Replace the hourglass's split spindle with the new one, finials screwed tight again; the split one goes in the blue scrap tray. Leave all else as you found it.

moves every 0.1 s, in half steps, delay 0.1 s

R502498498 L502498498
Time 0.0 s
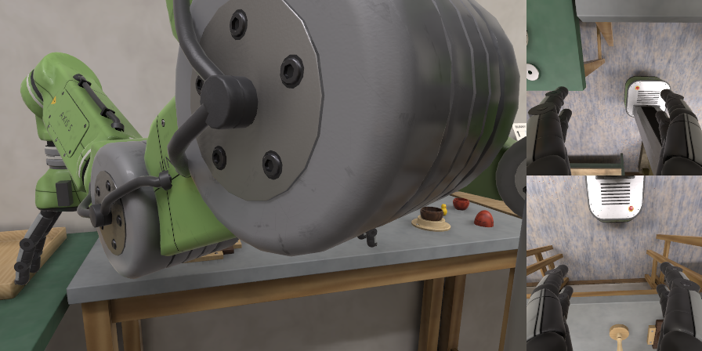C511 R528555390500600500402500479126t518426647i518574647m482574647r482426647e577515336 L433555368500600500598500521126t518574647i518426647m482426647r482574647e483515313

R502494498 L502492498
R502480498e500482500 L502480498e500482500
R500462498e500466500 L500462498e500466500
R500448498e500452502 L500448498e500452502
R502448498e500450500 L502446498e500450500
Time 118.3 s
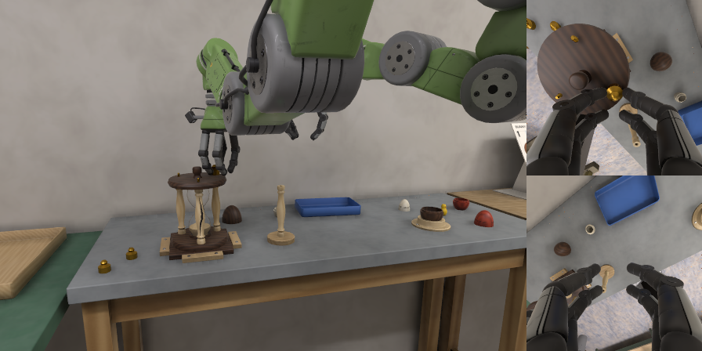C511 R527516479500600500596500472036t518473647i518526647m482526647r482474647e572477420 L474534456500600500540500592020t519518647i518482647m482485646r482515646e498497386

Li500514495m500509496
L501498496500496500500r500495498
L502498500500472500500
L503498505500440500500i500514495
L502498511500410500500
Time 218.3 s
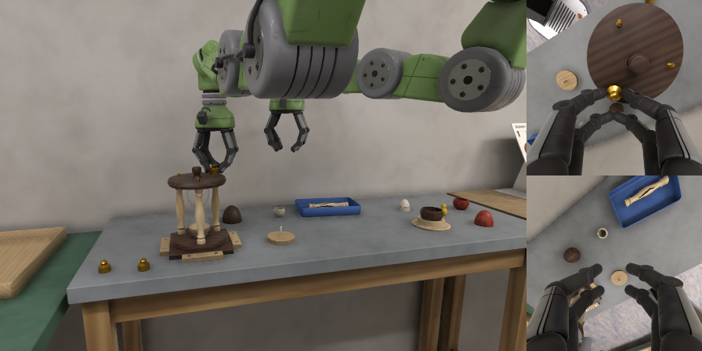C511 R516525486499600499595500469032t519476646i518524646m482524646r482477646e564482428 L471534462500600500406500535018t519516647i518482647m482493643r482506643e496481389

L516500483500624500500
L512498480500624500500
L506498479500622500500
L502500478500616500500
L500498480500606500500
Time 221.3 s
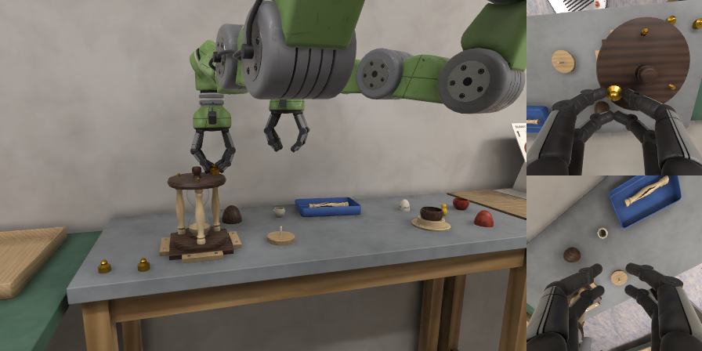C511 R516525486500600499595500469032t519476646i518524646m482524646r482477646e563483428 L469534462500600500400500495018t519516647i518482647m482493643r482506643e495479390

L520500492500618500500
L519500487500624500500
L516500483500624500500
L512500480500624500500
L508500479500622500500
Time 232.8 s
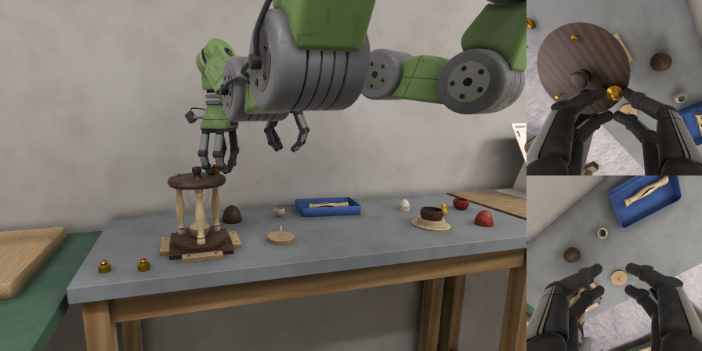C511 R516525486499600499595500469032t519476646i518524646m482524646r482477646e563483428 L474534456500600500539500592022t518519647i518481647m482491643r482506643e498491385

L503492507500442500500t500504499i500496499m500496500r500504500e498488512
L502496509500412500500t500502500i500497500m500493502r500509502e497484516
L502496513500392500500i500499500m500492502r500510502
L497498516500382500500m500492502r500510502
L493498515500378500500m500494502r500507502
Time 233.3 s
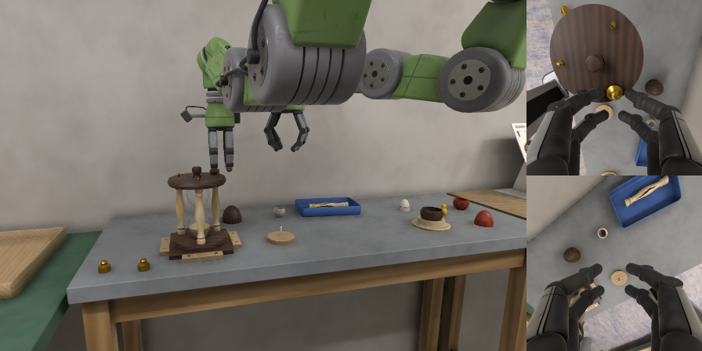C511 R516525486500600500595500469032t519476646i518524646m482524646r482477646e563483428 L474533459500600500472500596028t518522647i518478646m482484645r482516645e498488387

L488498512500376500500
L486498508502376500500r500503501
L485500503502380500500m500499500
L485500501500384500500t500497500i500502500m500503500r500498500
L484500499500394500500t500495500i500505500m500505500r500496500
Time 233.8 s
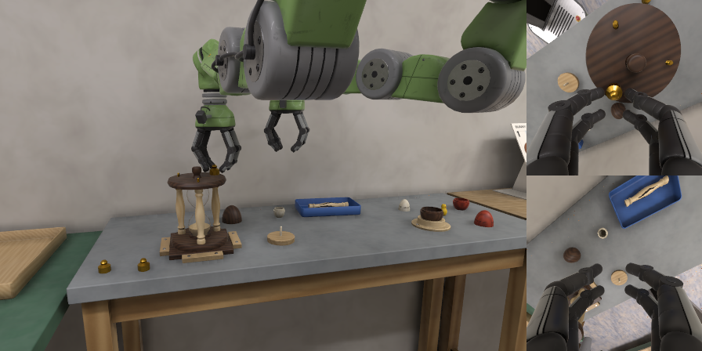C511 R516525486499600500595500469032t519476646i518524646m482524646r482477646e563483428 L470534462500600500402500519027t518521647i518478646m482479647r482521646e497480389

L487504495500412500500t500495500
L493502495500446500500t500495500i500505500m500505500r500496500
L499502496t501500500i500499500m500505500r500496500
Lr500496501
L503500496500506500500t500498499i500502499m500501500r500500501
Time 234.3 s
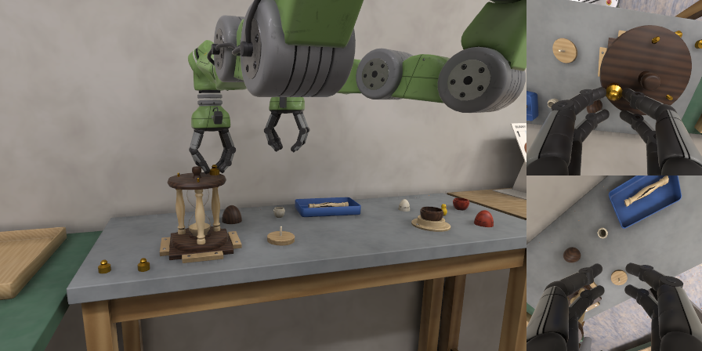C511 R516525486499600500595500469032t519476646i518524646m482524646r482477646e563483428 L468534462500600500406500467021t518518647i518480647m482486647r482516646e495476390

L507500497500530500500t500493498i500509498m500505498r500496498
L511500498502558500500t500489497i500514496m500510496r500491496
L515498497502588500500t500488495i500516494m500512494r500488494
L517498495500608500500t500489496r500491496
Re497498504 L518500491500618500500t500489496i500516495e506530501
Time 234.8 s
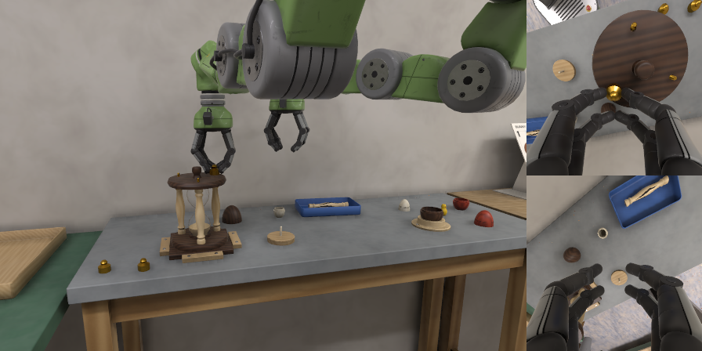C511 R516525486499600499595500469032t519476646i518524646m482524646r482477646e563483428 L470535462500600500401500514018t519516647i518482646m482495643r482508643e496479389

L519498487500622500500i500516494m500505498
L516498483500624500500
L512498480500624500500
L508498479500622500500
L504500478500618500500
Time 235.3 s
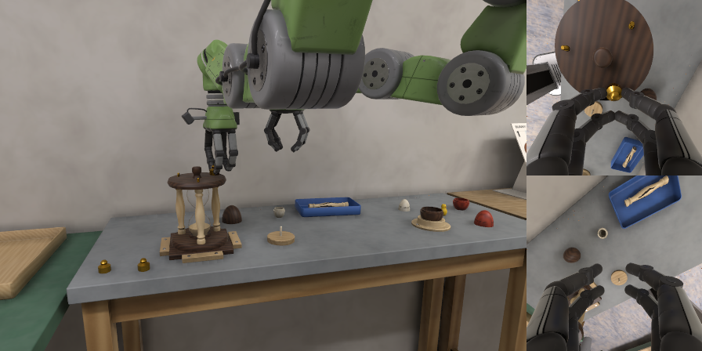C511 R516525486499600499595500469032t519476646i518524646m482524646r482477646e564482428 L474535459500600500467500594018t519517647i518483646m482495643r482508643e498486387

L500500480500606500500
L497498483500588500500t499491497i500511496m500504499r500496499
L498498489500554500500t500497499i500504499m500501500r500499500
Lt500501500i500499500m500499500r500501500
L499496496t500501500i500499500r500501500
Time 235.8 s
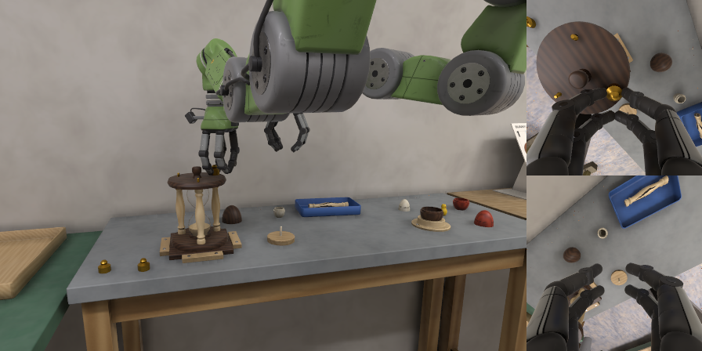C511 R516525486499600499595500469032t519476646i518524646m482524646r482477646e564483428 L474535456500600500539500592019t519517647i518482647m482495643r482508644e498492385

L500494498500494500500t500502500i500498500m500498500r500502500
L502492500500470500500t500502500i500498500m500497500r500503500
L503492507500442500500t500504500i500495500m500492501r500507501
L502494511500412500500t500503499i500497500m500489502r500509502
L501496515500392500500i500499500m500489502r500508502
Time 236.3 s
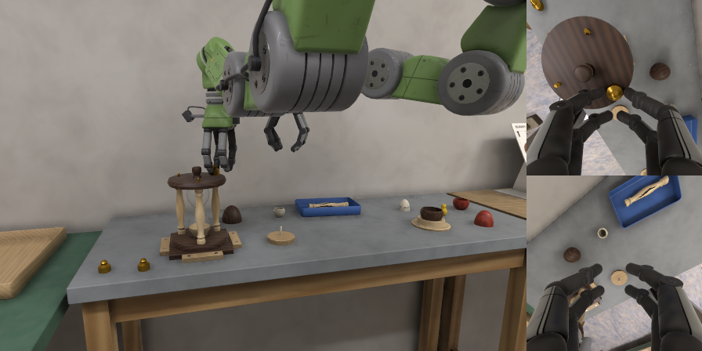C511 R516525486499600500595500469032t519476646i518524646m482524646r482477646e564483428 L474534457500600500512500599027t519521647i518478647m482489644r482513644e498490386

L497498516500382500500t500500499m500492502r500506502
L493498513500378500500m500495502r500504501e493474513
L488498510500376500500m500497501r500503501e491478513
L486498508502376500500
L485500505502378500500
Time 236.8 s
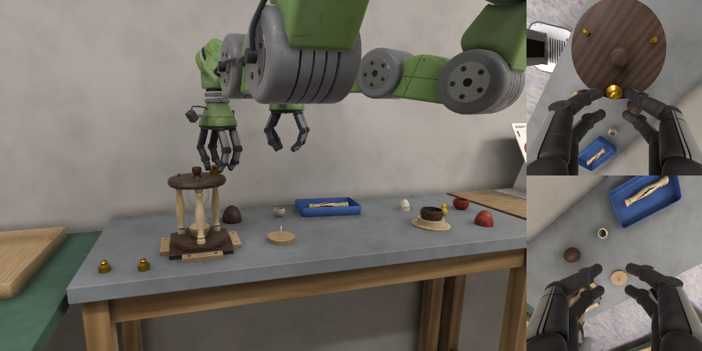C511 R516525486499600500595500469032t519476646i518524646m482524646r482477646e564482428 L472533462500600500419501558028t519522646i518478647m482479646r482521646e497483389

L484500501500384500500t500498500i500503500m500503500r500498500
L484502497500394500500t500492500i500505500m500505500r500495500
L489504496500412500500t500491500i500505500e493490503
L493502497500446500500t500496500i500505500m500505500r500495500e496504501
Re497500504 L498502498t500502500i500500499m500505500r500495500e497510506
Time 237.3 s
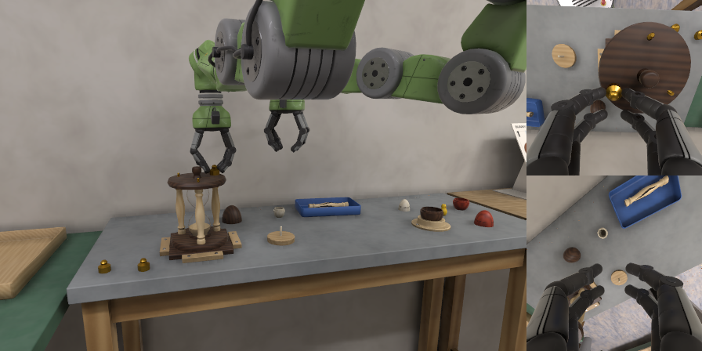C511 R516525486499600500595500469032t519476646i518524646m482524646r482477646e564482428 L468534462500600500404500471020t519517647i518481647m482483646r482517647e495477390

Lt500497499i500506498m500503499r500496499
Lt500492497i500511496m500507497r500492497
Lt500487496i500515495m500511495r500489495
L501498496
L501498496502504500500i500515495
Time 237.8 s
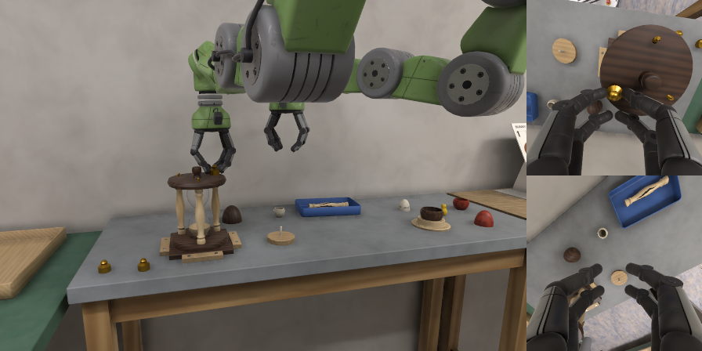C511 R516525486499600500595500469032t519476646i518524646m482524646r482477646e564482428 L468535462500600500405500468018t519517647i518482646m482493643r482507643e495479390

L507498497502528500500
L511498498500558500500
L515500497500588500500
L517498495500608500500
L518498491500620500500
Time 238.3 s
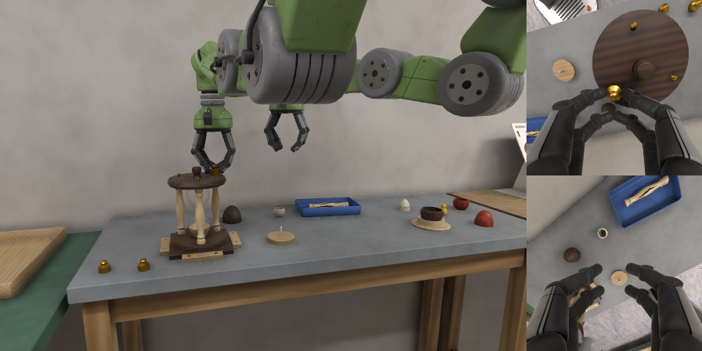C511 R516525486499600499595500469032t519476646i518524646m482524646r482477646e564482428 L470535462500600500401500514018t519516647i518482647m482494643r482507643e496481390

L519500487500622500500
L516500483500624500500
L512500480500624500500
L506498479500622500500
L504500478500616500500
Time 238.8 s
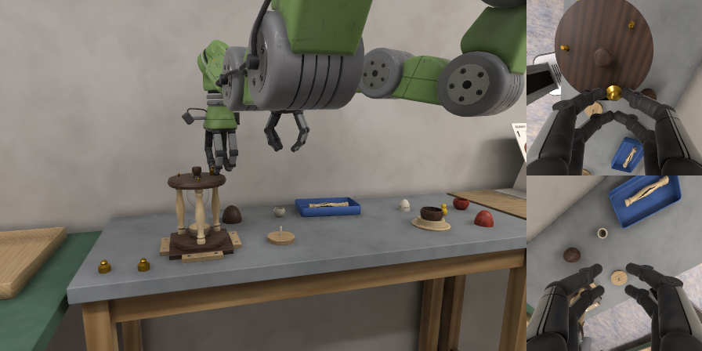C511 R516525486499600499595500469032t519476646i518524646m482524646r482477646e564482428 L474535460500600500467500595018t519516647i518482647m482494643r482507643e498487388

L500500480500604500500
L497500483500588500500t500492497i500511496m500503499r500497499
L496498489500554500500t500497499i500504499m500501500r500499500
Lt500501500i500499500m500499500r500501500
L499496496t500501500i500499500m500499500r500501500
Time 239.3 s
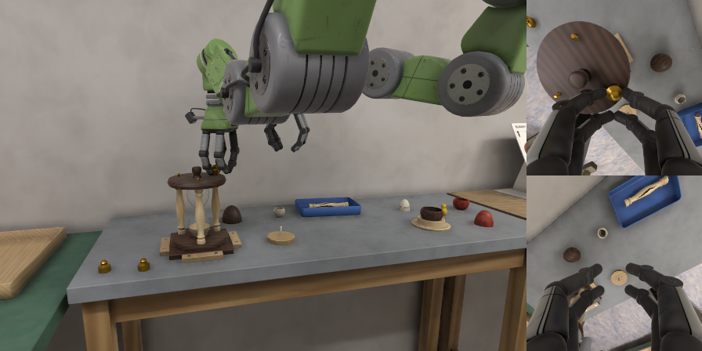C511 R516525486499600500595500469032t519476646i518524646m482524646r482477646e564482428 L474535456500600500539500592019t519517647i518482647m482493643r482507643e498492385

L500494498500496500500t500501500i500498500m500498500r500502500
L502492502500472500500t500502500i500497500m500497500r500503500
L503492507500442500500t500504500i500495500m500492501r500508501
L502494511500410500500t500504499i500497500m500490502r500510502
L502496513500392500500t500502499i500499499m500490502r500509502
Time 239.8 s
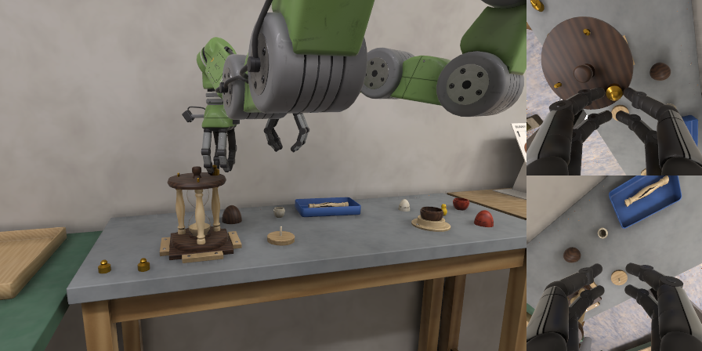C511 R516525486500600500595500469032t519476646i518524646m482524646r482477646e564482428 L474534457500600500512500599027t519521647i518478647m482488644r482512644e498490386

L497498514500382500500m500493502r500507502
L493498513502378500500i500501500m500495502
L488498512502376500500r500503501
L486498510500376500500
L485498505500378500500
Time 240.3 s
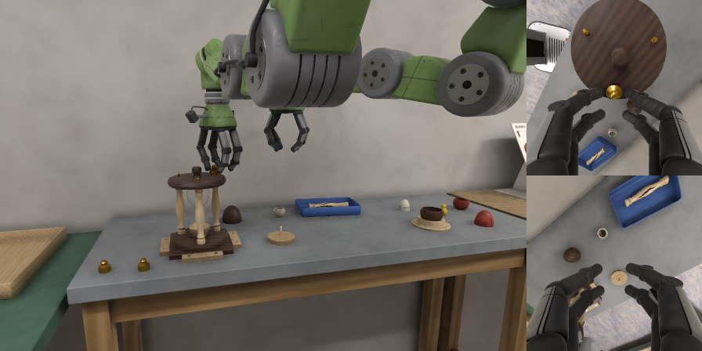C511 R516525486499600500595500469032t519476646i518524646m482524646r482477646e564482428 L472534462500600500419500558028t519522646i518478647m482479647r482521646e497483389

L485500501500384500500t500498500i500503500m500503500r500498500
L486504497500396500500t500492500i500505500m500505500r500496500
L487504495502412502500t500493500i500505500m500505500
L493502495502446502500i500505500m500505500r500496500
L499502496500478500500t500501500i500501500m500505500r500496501
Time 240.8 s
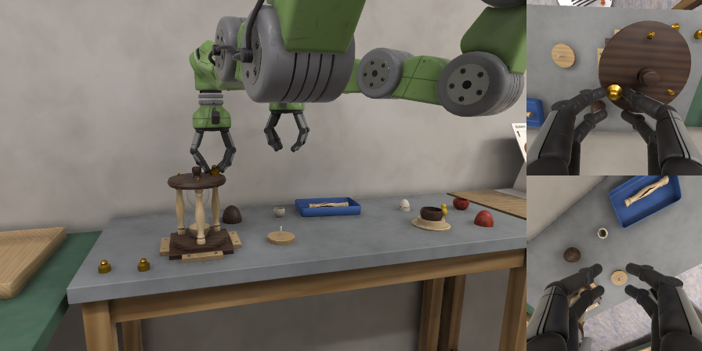C511 R516525486499600500595500469032t519476646i518524646m482524646r482477646e564482428 L468534462500600500404500471020t519517647i518481647m482483647r482518646e495476390

Lr500496501
Lt500497499i500504498m500502499r500498499
L501500496t500492498i500510497m500507497r500494497
Lt500488496i500514495m500511495r500490495
L501498496500504500500t500488496i500516495m500511495r500490496
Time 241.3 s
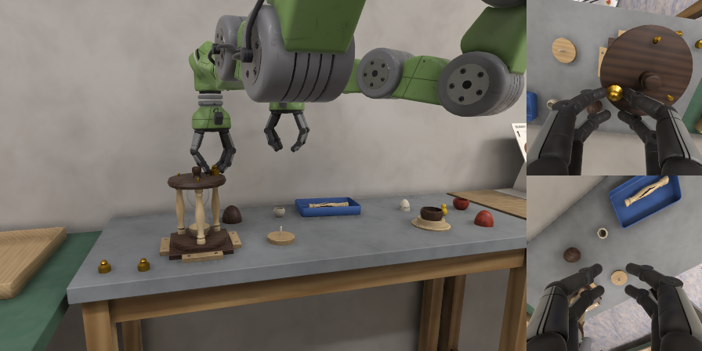C511 R516525486499600499595500469032t519476646i518524646m482524646r482477646e564482428 L468535462500600500406500467019t519517647i518482647m482489645r482512645e495476390

L505498497500522500500m500508497r500492497
L509498498500544500500i500516494
L513500498500568500500
L515500497500586500500
L516498493502598500500
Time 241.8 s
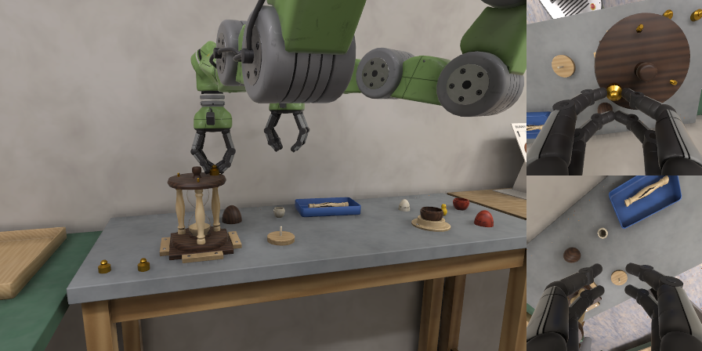C511 R516525486499600499595500469032t519476646i518524646m482524646r482477646e564482428 L470535463500600500400500503018t519516647i518483647m482495643r482507643e496478390

L516498491502602500500
L514500488500602500500
L513500486500600500500
L509498485500594500500
L507498485500588500500
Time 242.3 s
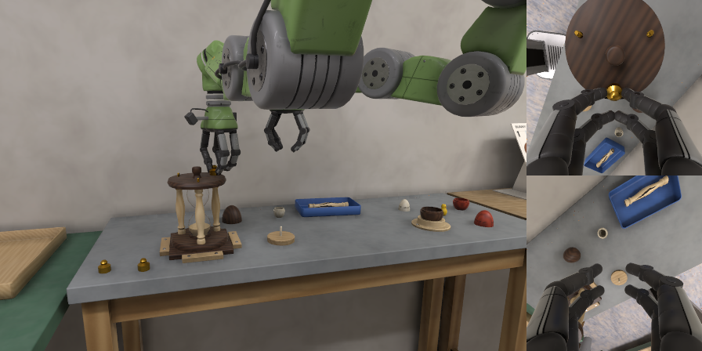C511 R516525486499600499595500469032t519476646i518524646m482524646r482477646e564482428 L473535461500600500440499580018t519517647i518483647m482495643r482507643e498483388

L505500485500580500500
L503498486500572500500
L500498488498562500500
L498498489500552500500
L498498489500542500500
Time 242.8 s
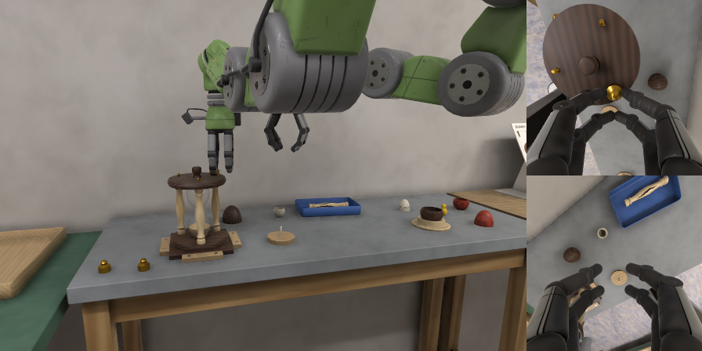C511 R516525486499600499595500469032t519476646i518524646m482524646r482477646e564482428 L474535458500600500501500600017t519516647i518483647m482495643r482507643e499488386

L500500492500534500500
L499500494500520500500
L501498496500508500500
hold
hold
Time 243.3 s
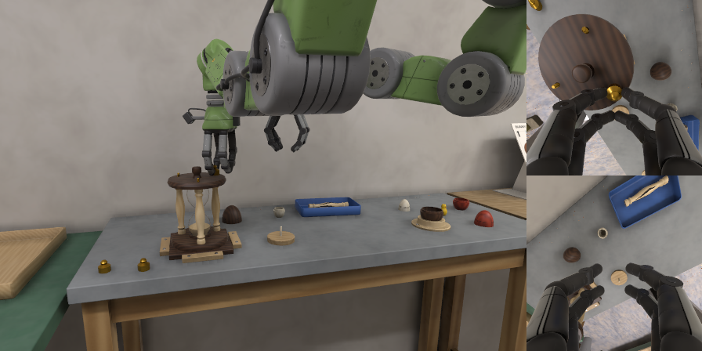C511 R516525486499600500595500469032t519476646i518524646m482524646r482477646e564482428 L474535457500600500521500598017t519516647i518483647m482495643r482507643e499489385

hold
L499500494500512500500
L499500494500524500500
L500498492500528500500
L499498494500524500500i501515495
L499500496500516500500
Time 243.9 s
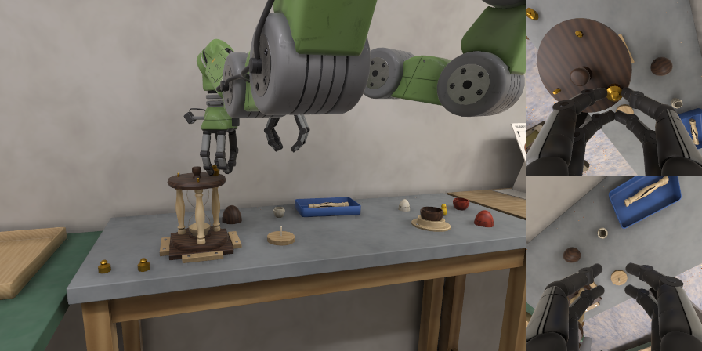C511 R516525486499600500595500469032t519476646i518524646m482524646r482477646e564482428 L474535456500600500533500595018t520517647i518483647m482495643r482507643e499490385

L501498496
Li501515495
Li501515495
Li502515495
Li502515495
Li502515495
Li502515495
Lt499491497i501511496m500503499r500497499
Lt500497499i501504499m500501500r500499500
Lt500501500i500499500m500499500r500501500
L501496496t500501500i500499500m500499500r500501500
L500494498500498500500t500502500i500498500m500498500r500502500
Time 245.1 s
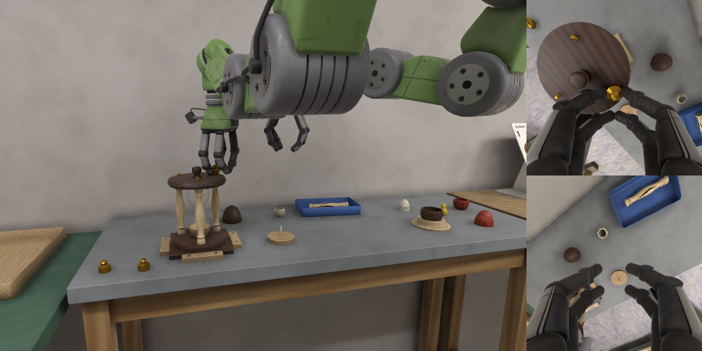C511 R516525486499600500595500469032t519476646i518524646m482524646r482477646e564482428 L474535456500600500539500592020t520517647i518482647m482494644r482508644e499490385

L500492500500486500500t500502500i500498500m500497500r500503500
L502492502500470500500t499505500i500495500m500492501r500507501
L504494503500454500500t499503500i500497500m500489502r500509502
L503498505500442500500i500499499m500489502r500509502
L503498507500436500500m500492502r500507502
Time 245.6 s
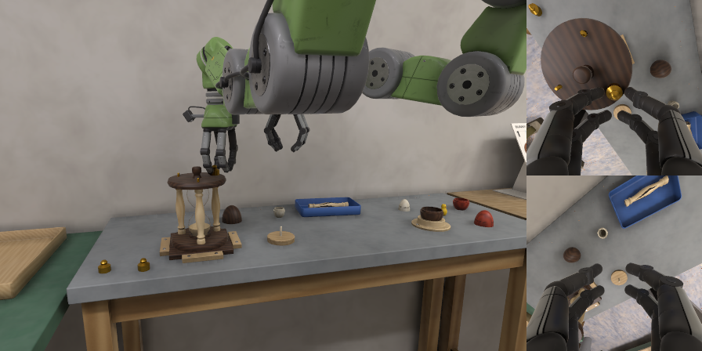C511 R516525486499600500595500469032t519476646i518524646m482524646r482477646e564482428 L474534457500600500520500598029t519522647i518477647m482487645r482514645e498488386

L500498508502436500500m500495501
L499498508502438500500
L497502506500440500500t499496499i500502500m500502500r500498500
L497504504500448500500t499494499i500504500m500504500r500495500
L498504502500458500500i500504500
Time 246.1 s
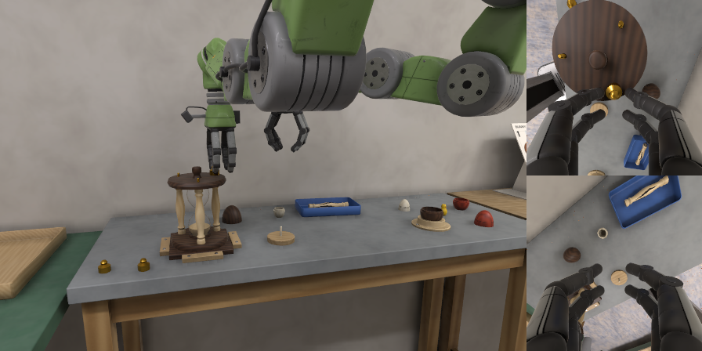C511 R516525486499600500595500469032t519476646i518524646m482524646r482477646e564482428 L474534460500600500465500594027t519522647i518478646m482479646r482521647e498484387

L500502500500474500500t500495500i500504500m500504500r500495500
Lt500501500i500499500m500504500r500495500
Lm500504500
Lt500496499i500505499m500503499r500496499
Lt500492498i500511497m500507497r500492497
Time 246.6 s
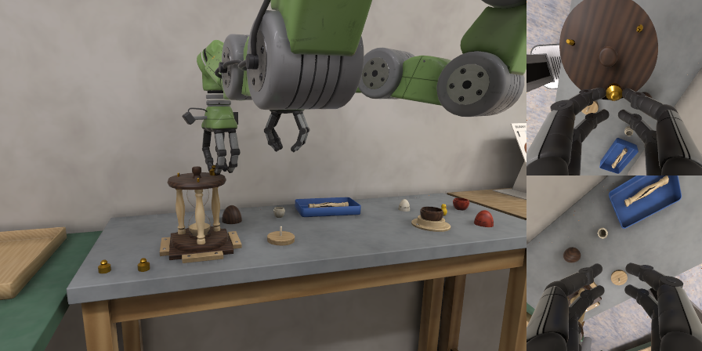C511 R516525486499600500595500469032t519476646i518524646m482524646r482477646e564482428 L474535460500600500447500585022t518519647i518480647m482485646r482513647e498483388

Lt500489496i500516495m500511495r500489494
L501498496502504500500
L501498494502520500500t500489496i500515495r500493497
L504498491500538500500m500505498
L504498491500548500500
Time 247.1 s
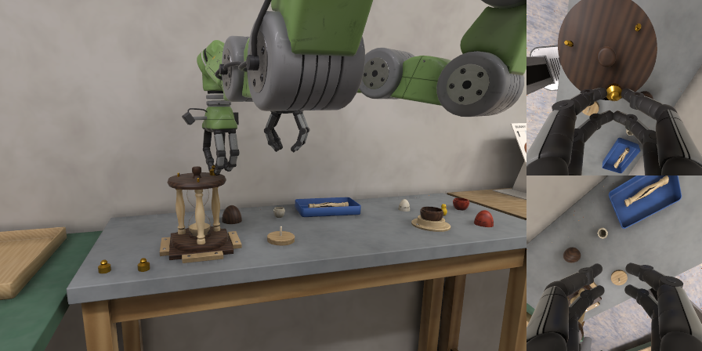C511 R516525486499600499595500469032t519476646i518524646m482524646r482477646e564482428 L474535460500600500452500588018t518516646i518482646m482493643r482506643e498484387

L504500491500550500500r500495498
L502500490500546500500
L500498490500544500500
L500500490500540500500
L500500492500536500500
